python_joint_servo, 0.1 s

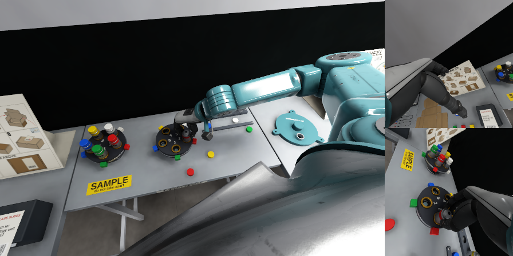R joints 70 63 -92 130 39 -52 49, 391 -184 117, -1 0 -100, 85 53 -1, 24, tips 13 26 124, 24 65 126, 6 65 125. L joints 108 58 -49 97 80 -112 33, 446 351 528, 0 0 -100, -100 0 0, 96, tips 15 12 123, 21 -106 124, 4 -106 125. Torso joints 392. Base. Head -31 54. Camera 105 -38 589, 50 -31 -81, -52 -85 0
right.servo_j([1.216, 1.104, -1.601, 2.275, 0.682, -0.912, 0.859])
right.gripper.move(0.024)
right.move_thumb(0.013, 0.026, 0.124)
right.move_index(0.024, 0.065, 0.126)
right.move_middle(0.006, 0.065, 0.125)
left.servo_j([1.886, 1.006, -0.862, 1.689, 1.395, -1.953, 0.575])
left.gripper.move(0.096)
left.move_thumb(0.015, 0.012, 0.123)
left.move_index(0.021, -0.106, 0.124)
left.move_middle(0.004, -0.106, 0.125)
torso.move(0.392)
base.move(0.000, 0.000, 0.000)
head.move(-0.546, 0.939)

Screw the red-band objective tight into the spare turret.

right.servo_j([1.084, 0.976, -1.496, 2.352, 0.446, -1.362, 1.380])
right.gripper.move(0.009)
right.move_thumb(0.017, 0.043, 0.120)
right.move_index(0.023, 0.056, 0.123)
right.move_middle(0.006, 0.057, 0.122)
left.servo_j([1.887, 1.006, -0.862, 1.689, 1.395, -1.955, 0.575])
head.move(-0.543, 0.938)
